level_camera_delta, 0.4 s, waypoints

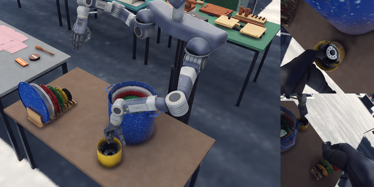R -301 829 1466, 4 99 15, -27 15 -95, 15, tips 51 87 77, 21 116 120, 4 118 123, -14 120 117, -30 109 99. L -70 1161 966, 22 82 -53, 60 -55 -58, 96, tips 14 25 118, 21 -110 123, 4 -113 124, -10 -40 66, -21 -39 60. Base. Camera 1345, 3 64 77, 100 -5 0

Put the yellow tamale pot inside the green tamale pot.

R549582378517475501501t500500500i500500500m500500500r500500500l500500500 L500499484502508494500t500500500i500499500m500500500r500500500l500500500 B500500500
